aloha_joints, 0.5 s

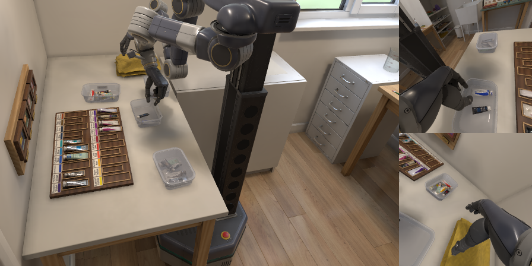R joints 65 13 14 115 37 -115 -59, 251 -462 152, 0 1 -100, 100 0 0, 96, tips 15 -12 123, 21 106 124, 4 106 125, -13 107 122, -28 104 102. L joints -51 86 -130 49 -52 97 48, 240 -121 89, 27 22 -94, 63 -77 0, 11, tips 15 -28 124, 15 -65 125, 7 -43 74, -10 -40 66, -21 -39 60. Torso joints 666. Base. Camera 451 947 804, -30 -72 -63, -95 31 9
[-0.898, 1.495, -2.278, 0.852, -0.905, 1.700, 0.834, 0.11, 0.015, -0.028, 0.124, 0.015, -0.065, 0.125, 0.007, -0.043, 0.074, -0.010, -0.040, 0.066, -0.021, -0.039, 0.060, 1.140, 0.231, 0.248, 2.011, 0.648, -2.009, -1.034, 1.00, 0.015, -0.012, 0.123, 0.021, 0.106, 0.124, 0.004, 0.106, 0.125, -0.013, 0.107, 0.122, -0.028, 0.104, 0.102, 0.666, 0.000, 0.000, 0.000]

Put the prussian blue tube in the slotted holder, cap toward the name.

[-0.922, 1.465, -2.295, 0.890, -1.088, 1.702, 0.709, 0.11, 0.015, -0.028, 0.124, 0.015, -0.064, 0.126, 0.006, -0.043, 0.074, -0.010, -0.040, 0.066, -0.022, -0.039, 0.059, 1.139, 0.228, 0.248, 2.009, 0.648, -2.005, -1.036, 1.00, 0.015, -0.012, 0.123, 0.021, 0.106, 0.124, 0.004, 0.106, 0.125, -0.013, 0.107, 0.122, -0.028, 0.104, 0.102, 0.667, 0.000, 0.000, 0.000]
